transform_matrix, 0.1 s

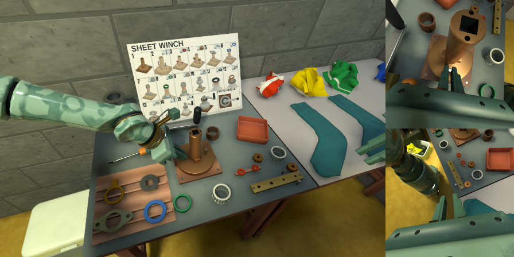R 465 -363 954, -10 57 -82, 98 17 0, 17. L 513 74 832, 22 -53 -82, -93 -37 0, 7. Base. Head 6 46. Camera 181 8 1294, 70 7 -72, 10 -100 0
right matrix: -0.141 0.985 -0.102 0.465 0.804 0.174 0.569 -0.363 0.578 -0.002 -0.816 0.954; gripper: 0.017
left matrix: 0.306 -0.927 0.217 0.513 -0.758 -0.375 -0.534 0.074 0.576 -0.001 -0.817 0.832; gripper: 0.007
base: 0.000 0.000 0.000
head: 0.100 0.797

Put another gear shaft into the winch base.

left matrix: 0.306 -0.927 0.217 0.513 -0.759 -0.375 -0.533 0.074 0.575 -0.002 -0.818 0.832; gripper: 0.017
head: 0.102 0.797
